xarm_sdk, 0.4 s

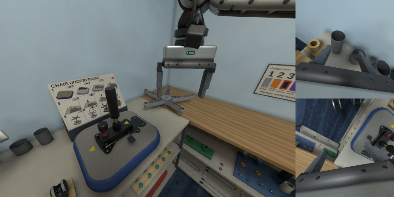R 395 -84 431, 0 0 -100, 0 100 0, 110. L 400 733 156, 28 78 -56, 94 -34 -1, 75. Base. Head 2 27. Camera 132 3 548, 89 3 -46, 3 -100 0
right.set_servo_cartesian([395.2, -83.6, 431.4, 180.0, 0.0, 180.0])
right.set_gripper_position(850)
left.set_servo_cartesian([400.5, 733.0, 156.4, -179.3, -55.8, 69.7])
left.set_gripper_position(576)
base.move(0.0, 0.0, 0.0)
head.move(1.8, 27.1)

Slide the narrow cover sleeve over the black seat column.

right.set_servo_cartesian([395.1, -83.6, 431.5, 180.0, 0.0, 180.0])
left.set_servo_cartesian([393.6, 757.7, 137.5, -180.0, -59.7, 82.1])
